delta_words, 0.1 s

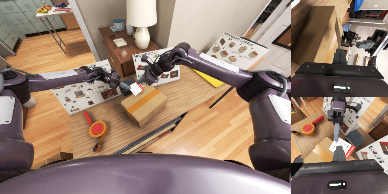R -39 431 423, -67 73 13, 10 -9 99, 0. L -109 485 421, 90 38 -23, 37 -92 -8, 0. Base. Head 0 54. Camera 691, 0 81 58, 100 0 0

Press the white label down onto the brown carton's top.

R right 11 down 5 away 1 tipaway 8 ccw 15 tipright 12 L right 3 up 2 near 4 cw 4 tipright 1 B500500500 E499500
